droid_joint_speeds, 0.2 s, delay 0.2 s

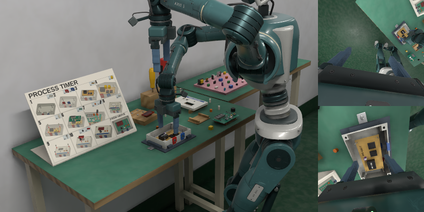R joints 85 5 -113 90 84 -67 -153, 392 34 56, 0 0 -100, -87 50 0, 77. L joints 1 121 25 113 129 -99 32, 321 345 438, 0 0 -100, 0 -100 0, 110. Torso joints 446. Base. Camera -17 1566 818, 26 -89 -38, -96 -26 -4

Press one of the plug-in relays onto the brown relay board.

[0.06, 0.02, 0.04, 0.06, 0.03, -0.05, 0.01, 0.67, 0.00, 0.00, 0.00, 0.00, 0.00, 0.00, 0.00, 0.00, 0.000, 0.000, 0.000, 0.00]
